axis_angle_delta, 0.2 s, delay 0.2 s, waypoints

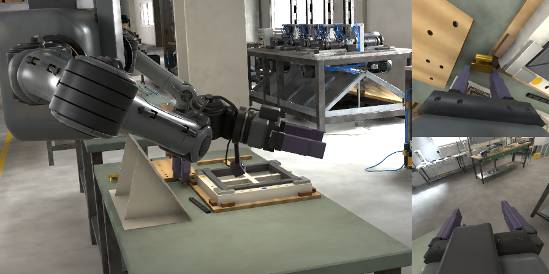R 536 -202 330, 97 0 -26, 0 -100 0, 94. L 99 679 31, -9 -7 -99, 67 -74 0, 45. Base. Camera 508 -1308 575, -15 97 -20, 99 14 -6

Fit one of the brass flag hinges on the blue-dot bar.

right position: 0.0 0.0 0.0
left position: 0.0 0.0 3.5; gripper: 3.5
base: 0.0 0.0 0.0
